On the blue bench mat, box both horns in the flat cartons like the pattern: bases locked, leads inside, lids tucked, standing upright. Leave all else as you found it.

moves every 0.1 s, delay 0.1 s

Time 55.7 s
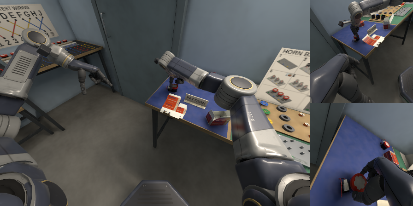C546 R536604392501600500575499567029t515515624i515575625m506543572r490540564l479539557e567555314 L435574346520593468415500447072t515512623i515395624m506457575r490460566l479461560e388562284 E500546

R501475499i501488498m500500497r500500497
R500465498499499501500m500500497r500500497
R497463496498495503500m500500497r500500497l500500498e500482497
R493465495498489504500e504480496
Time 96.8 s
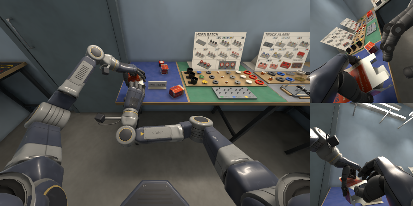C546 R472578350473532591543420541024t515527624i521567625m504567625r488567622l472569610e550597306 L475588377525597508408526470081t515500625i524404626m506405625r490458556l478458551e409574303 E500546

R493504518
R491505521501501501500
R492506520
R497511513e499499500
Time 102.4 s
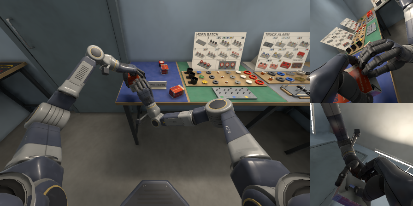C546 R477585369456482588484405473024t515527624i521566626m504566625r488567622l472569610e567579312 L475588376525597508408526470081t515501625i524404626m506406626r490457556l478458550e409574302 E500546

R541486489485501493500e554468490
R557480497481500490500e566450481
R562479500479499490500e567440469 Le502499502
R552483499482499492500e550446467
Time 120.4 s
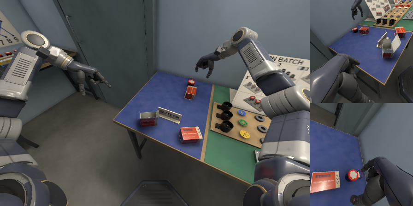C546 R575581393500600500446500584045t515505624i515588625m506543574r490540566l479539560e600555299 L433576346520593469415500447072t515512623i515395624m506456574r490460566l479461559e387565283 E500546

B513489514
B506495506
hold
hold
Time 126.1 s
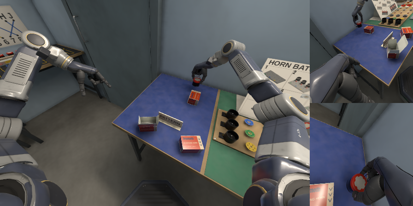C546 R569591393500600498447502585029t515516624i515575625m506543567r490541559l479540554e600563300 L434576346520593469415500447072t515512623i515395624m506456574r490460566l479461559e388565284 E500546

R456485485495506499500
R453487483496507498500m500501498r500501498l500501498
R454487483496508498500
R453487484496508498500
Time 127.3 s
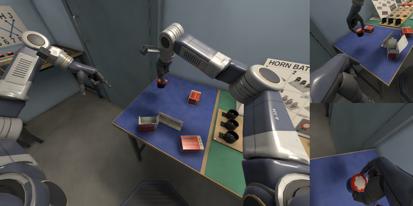C546 R508580372505599484484517597030t515516624i515575625m506545563r490543556l478542551e575545311 L434576346520593469415500447072t515512623i515395624m506456574r490460566l479461559e388565284 E500546

R453498482502511498500
R453498482502512498500e452493502
R455498483503512498500e452492498
R465498486504510499500e461495497
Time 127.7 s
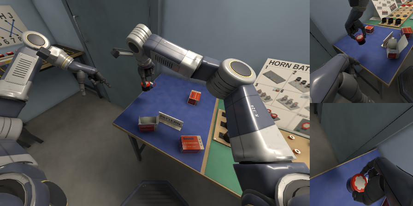C546 R486579365506599486503514599030t515516624i515575625m506545563r490543556l478542551e556542313 L434576346520593469415500447072t515512623i515395624m506456574r490460566l479461559e388565284 E500546

R477498490504507499500e473498497
R490499495
hold
hold
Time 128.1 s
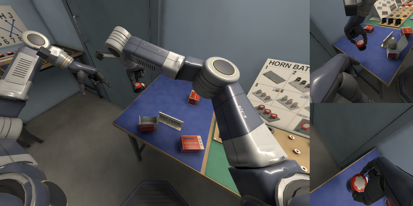C546 R478579362507599490512509599030t515516624i515575625m506545563r490543556l478542551e544540312 L434576346520593469415500447072t515512623i515395624m506456574r490460566l479461559e389565284 E500546

hold
hold
hold
B498503496
B491509486
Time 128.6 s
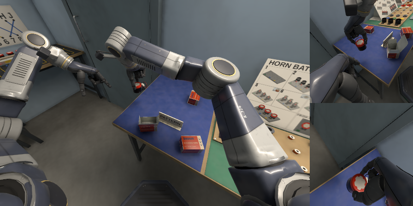C546 R478579362507599490511510599030t515516624i515575625m506545563r490543556l478542551e544540312 L434576346520593469415500447072t515512623i515395624m506456574r490460566l479461559e388565284 E500546

R500499498500501500500 B483518474
B475528462
B469536451
B465541442
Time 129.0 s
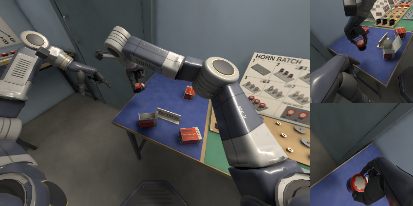C546 R477579361506599489512510599030t515516624i515575625m506545563r490543556l478542551e543540314 L433576346520593469415500447072t515512623i515395624m506456574r490460566l479461559e388565283 E500546

B462545436
B460548433
B460548433
B461545436
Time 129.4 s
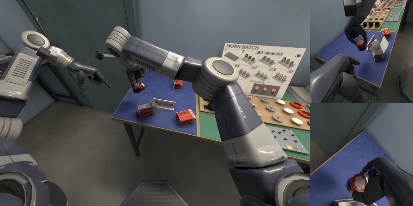C546 R477579362506599489512510599030t515516624i515575625m506545563r490543556l478542551e543540312 L434576346520593469415500447072t515512623i515395624m506456574r490460566l479461559e388565284 E500546

B464541442
B469536450
B475529459
B482520470
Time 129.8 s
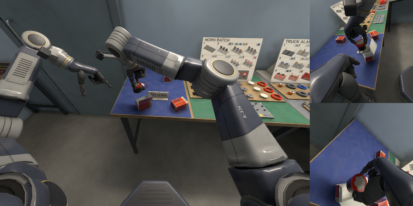C546 R478579362507599490512510599030t515516624i515575625m506545563r490543556l478542551e544540315 L434576347520593469415501447072t515512623i515395624m506456574r490460566l479461559e389565285 E500546

B490511484
hold
hold
hold
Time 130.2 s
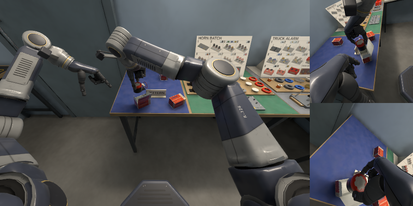C546 R478579362506599489512510599030t515516624i515575625m506545563r490543556l478542551e545540313 L434576347520593469415500447072t515512623i515395624m506456574r490460566l479461559e389565285 E500546

hold
hold
R501499498
hold
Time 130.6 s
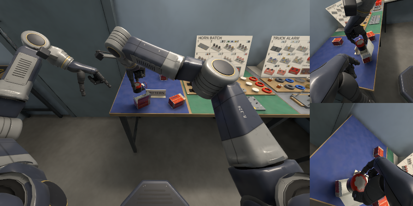C546 R478579362507599489512510599030t515516624i515575625m506545563r490543556l478542551e544540312 L434576346520593469415501447072t515512623i515395624m506456574r490460566l479461559e389565284 E500546

hold
hold
R501505498 L501499499
R502512497500501500500
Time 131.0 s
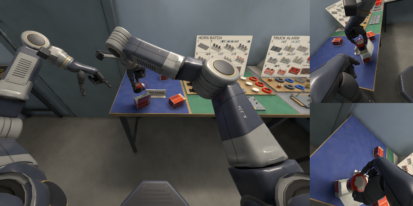C546 R478579362506599489512510599030t515516624i515575625m506545563r490543556l478542551e544540312 L434576346520593469415500447072t515512623i515395624m506456574r490460566l479461559e388565284 E500546

R503519497
R503523497500501499500
R502522498
R501519498
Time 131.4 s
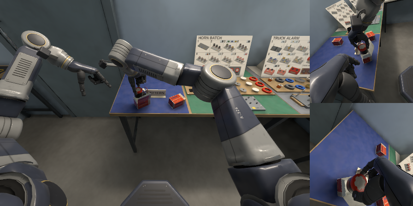C546 R478589361507599489514510599030t515516624i515575625m506545563r490543556l478542551e545544313 L434576346520593469415500447072t515512623i515395624m506456574r490460566l479461559e388565284 E500546

R502516498
R502515498
R502514498
R502513497
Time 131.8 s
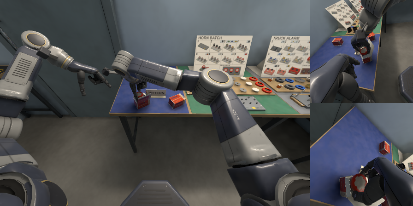C546 R479596360507599489514510599030t515516624i515575625m506545563r490543556l478542551e546549314 L434576346520593469415500447072t515512623i515395624m506456574r490460566l479461559e388565284 E500546

R501510498
R501507499
R501503498
hold
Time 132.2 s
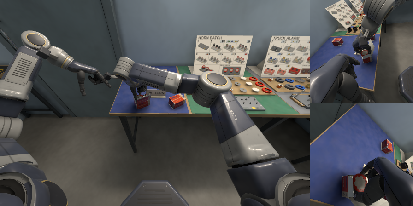C546 R479601360507599489514510599030t515516624i515575625m506545563r490543556l478542551e547552315 L434576346520593469415500447072t515512623i515395624m506456574r490460566l479461559e388565284 E500546

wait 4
R502499500
hold
hold
hold
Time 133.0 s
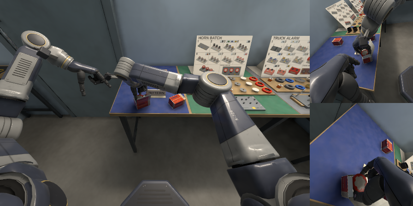C546 R479601360507599489514510599030t515516624i515575625m506545563r490543556l478542551e547552315 L434576346520593469415500447072t515512623i515395624m506456574r490460566l479461559e388565284 E500546

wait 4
R501499500t500508499i500493499
R501499501t500502500i500498500
Rt500499500i500501500
Rt500498500i500502500
hold
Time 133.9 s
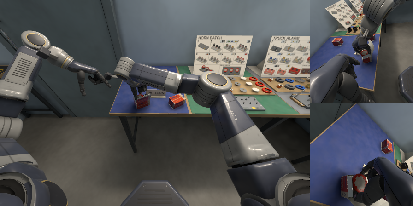C546 R479601361507599489514510599031t515515624i515576625m506545563r490543556l478542551e547552315 L434576346520593469415500447072t515512623i515395624m506456574r490460566l479461559e388565284 E500546

hold
Ri500501500m500499502r500499502l500499501
Rm500499506r500498504l500499504
Rt500501500i500501500r500496505l500499503
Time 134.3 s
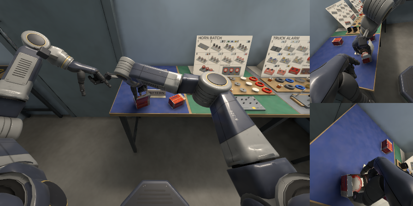C546 R479601361507599489514510599033t515513624i515578625m506545563r490543556l478541551e547552315 L434576346520593469415500447072t515512623i515395624m506456574r490460566l479461559e388565284 E500546

Ri500501500m500500506r500498506l501499505
Rm500500506r500499504
Rl500500503
R501498499t500503500i500497500m500500504r500500504l501499503
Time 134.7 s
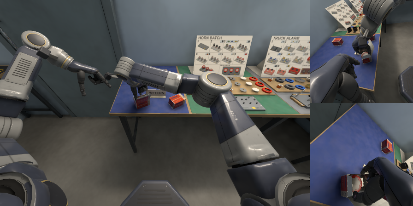C546 R479601361507599489514510599032t515514624i515579625m506544572r490540563l478540557e547552315 L434576346520593469415500447072t515512623i515395624m506456574r490460566l479461559e388565284 E500546

R501489500m500500501r500500503
R501479501t501508500i501493500m500500499r500501500l501500500
R505468497503497501500t500501500i500499500m500499500r500500501l500500501
R511461491507493503500t500504500i500495500r499500500l500501500e522482499
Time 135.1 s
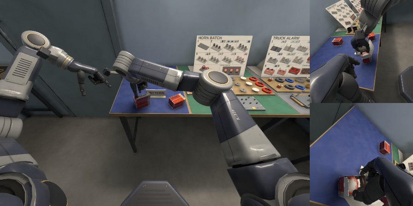C546 R479594361507599490513509599025t515519624i515574625m506544573r490540565l479539559e547550315 L434576346520593469415500447072t515512623i515395624m506456574r490460566l479461559e388565284 E500546

R519465483510487505500t500499500i500501500m500500501r500500501l500500501e542484498
R524474474511482507500e557492495
R526488466513480508500t500499500e561504492
R525502459514481508500e561512488
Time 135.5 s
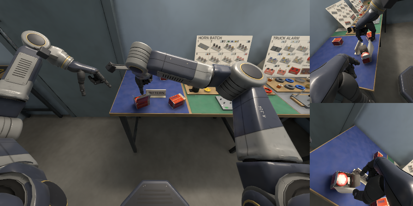C546 R486582355501600504495496600024t515519624i515574625m506543574r490540566l479539559e565543313 L434576346520593469415501447072t515512623i515395624m506456574r490460566l479461559e388565284 E500546

R523513458514482507500e557517484 L506502503
R520520460515484507500 L514505508500501500500
R514530471516486507500 L525508515500502500500
R507540483517488506500 L535511521500502500500
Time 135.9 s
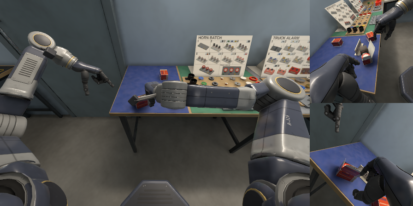C546 R496587337484595528468468589025t515519624i515575625m506544574r490540566l479539559e589550307 L438577349520593468415501448072t515512623i515395624m506456574r490460566l479461559e390565286 E500546

R500538492516492504500e514539491 L539514525500502501500e522498525
R496527500514496502500e502529497 L540514525500502501500
R496514502509499501500 L540513522501502500500
R498505500 L541514519501502500500
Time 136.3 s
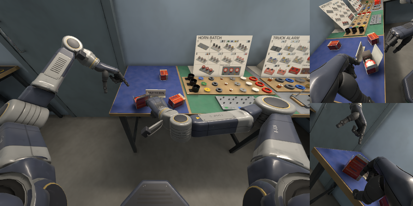C546 R495601335476586545462449577025t515519624i515575625m506544574r490540566l479539559e596567303 L452583359518593467413499450072t515512623i515395624m506456574r490460566l479461559e399565297 E500546

L543514515501502500500
R501499500 L545514510500502500500
L539515506500502500500e522504512
L530516502
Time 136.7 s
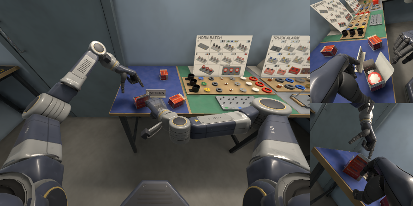C546 R495602336476585547462447576025t515519624i515575625m506544574r490540566l479539559e596569303 L471590366517593466411499453072t515512623i515395624m506456574r490460566l479461559e412567305 E500546

L519515497501501500500
L509515494
L503513494
L501509495
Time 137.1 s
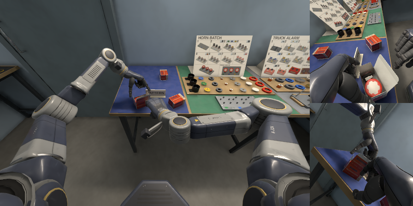C546 R495602336476585547462447576025t515519624i515575625m506544574r490540566l479539559e596569303 L481598366516593467411499455072t515512623i515395624m506456574r490460566l479461559e415570307 E500546

L501505496
hold
hold
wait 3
R499500499
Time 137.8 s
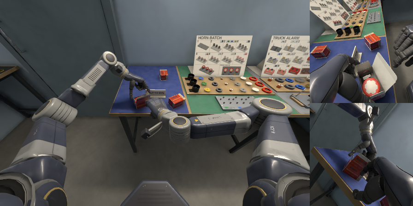C546 R495602336476585547462447576025t515519624i515575625m506544574r490540566l479539559e596569303 L481600365516593467411500455072t515512623i515395624m506456574r490460566l479461559e414573306 E500546

hold
L500499499
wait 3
R499499501 Lt500496501i500502500
R498498503 Lt500484502i500510502
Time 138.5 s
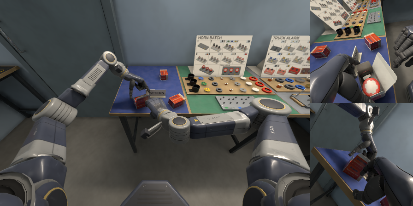C546 R495602336476585547462447576025t515519624i515575625m506544574r490540566l479539559e595569303 L481600365516593467411500455072t515512623i515395624m506456574r490460566l479461559e414572306 E500546

R498498503 Lt500482502i500512501
R498499503 L499500499t500485501i500509500
R498499503500500499500 Lt500489500
R498499503 Lt500488500i500507499
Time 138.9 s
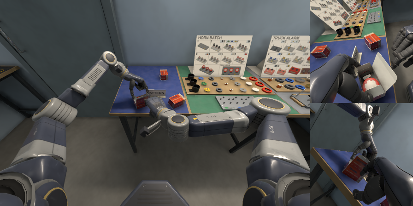C546 R494602338476585547462447576025t515519624i515575625m506544574r490540566l479539559e595569303 L481600365516593467411500455049t515496625i515409626m506456574r490460566l479461559e414572306 E500546

R499498504 L500500499t500488500i500510500
R499498504 Lt500491500i500510500
R498499504 L500500499t500498500i500511500
R497499505 L500500499500501499500t500499500i500504500
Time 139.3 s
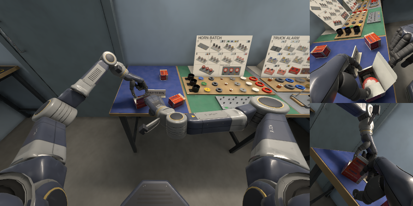C546 R493601339477585547462447576025t515519624i515575625m506544574r490540566l479539559e594568304 L481600365516593467411500455033t515484625i515416626m506456574r490460566l479461559e414573306 E500546

R496498505 L499501498t500498500i500505500
R497498505e497496502 L500501498500500500500t500495499i500505499m500500499
R497499505e497496502 Lt501489498i501512498m500500497r500500497l500500498
R497499506 L500500499t501485497i501515497
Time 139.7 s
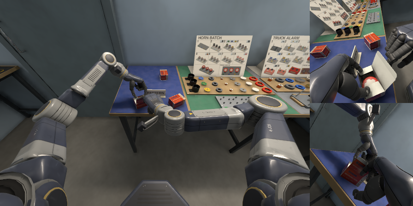C546 R492601342477585547462447576025t515519624i515575625m506544574r490540566l479539559e593567305 L480601364517593466410500456025t515481625i515425626m506456574r490460566l479461559e414573306 E500546

R497499506 Lt500491499i500509499m500500497r500500497l501500497
R497499505 L499501499t500499500i500501500m500500497r500500497
R497499505 Lt499505501i499495501m500500497l501499498
R497499505 L500500498t499507501i499494501m500500497r500500497l500500498
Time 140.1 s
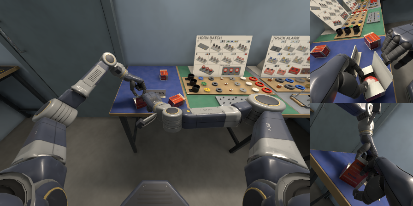C546 R490601345477585547462447576025t515519624i515575625m506544574r490540566l479539559e591567306 L480601365517593466410500456007t516469623i516437624m506456571r490460563l479461557e414573306 E500546

R498499504 L500500498t499506501i499495501r500499498l500499498
R499500502 Li500496501r500499499l500500499
R498500503 L500500499t500503500m500500501r500499501l500500501
R497500505 Lt500502500i500498500m500500503r500500502l500500502
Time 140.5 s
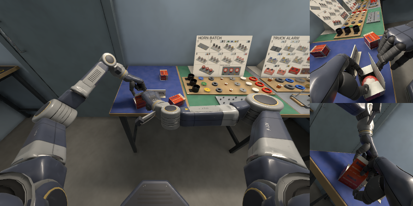C546 R489601347477585547462447576025t515519624i515575625m506544574r490540566l479539559e591567306 L480601364517593467410500456018t515476624i515430625m506456567r490459560l479460554e414574306 E500546

R497500506 Li500498500r500500502l500500502
R497500506 L500500500t501502500m500500503r500500502l500500502
R497500505 L496499507t500502500
R497500505i499500500e497497502 L492497514r500500502
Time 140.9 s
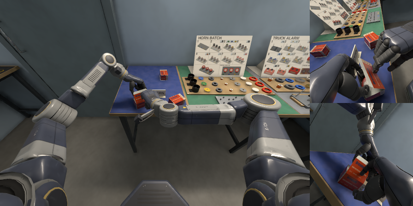C546 R488601350477585547462447576025t515519624i515575625m506544574r490540566l479539559e589567307 L480601365517593466410500456021t515478624i515428625m506456570r490459562l479460556e414574306 E500546

R496500507 L491496518m500500501
R496501509 L492496517t500502500i500498500m500500502r500501503l500500502
R496504509 L495496509m500500502r500500502
R496506508 L499494501m500500502r500500502
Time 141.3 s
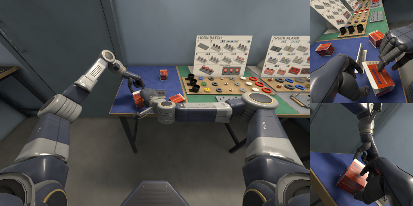C546 R486601353477585547462447576025t515519624i515574625m506544574r490540566l479539559e587567308 L477601371517593466410500456022t515479624i515427625m506457572r490459564l478460557e419570309 E500546

R496506506 L502495496l501501501
R497505505 L503498494t500500501
R498503503 L503503493
L503507494
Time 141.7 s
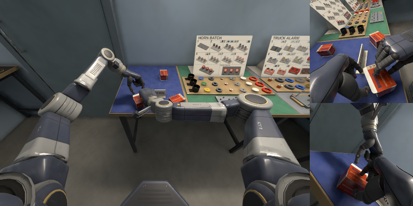C546 R484604357477585547462447576025t515519624i515575625m506544574r490540566l479539559e585569308 L476599372517593467410500456025t515481624i515425625m506457574r490459566l479461560e419569309 E500546

L501509496e498503499
L500510498
R501498499 L500508499
R501497499 L501506499
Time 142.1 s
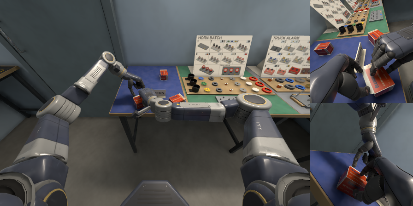C546 R484605357477585547462447576025t515519624i515575625m506544574r490540566l479539559e585569308 L477603370517593467410500456025t515481625i515426625m506457574r490459566l479461560e417571308 E500546

R500497499 L501502498i499500500
R500497499 L501498497
R500497499 L501494496
R500496499 L502493496
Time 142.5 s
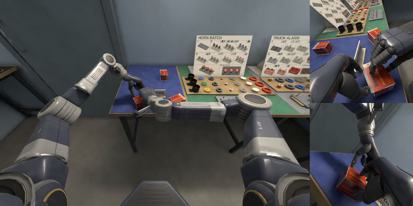C546 R484604357477585547462447576025t515519624i515575625m506544574r490540566l479539559e585568308 L477604370517593466410500456025t515481625i515425625m506457574r490459566l479461560e417572308 E500546

R500496499 L500493500
R501497499 L498493504
R501498499e501496500 L498496503
hold
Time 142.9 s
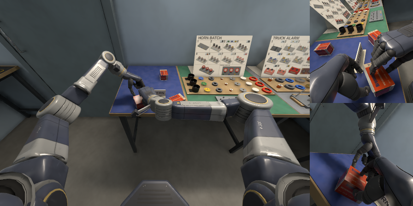C546 R484603357477585547462447576025t515519624i515575625m506544574r490540566l479539559e585568309 L477601371517593466410500455025t515481625i515425625m506457574r490459566l479461560e418571308 E500546

R500499499 L500499499
hold
L501499499
R500498500 L502499496
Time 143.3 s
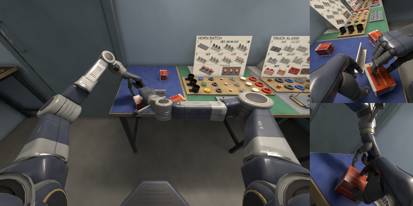C546 R484603357476585547462447576025t515519624i515575625m506544574r490540566l479539559e585567309 L477602371517593466410500456025t515481625i515425625m506457574r490459566l479461560e418571308 E500546

R500497500500499500500 L503500493500499500500
R500497500 L504500491
R501497500 L504500491500499500500
hold
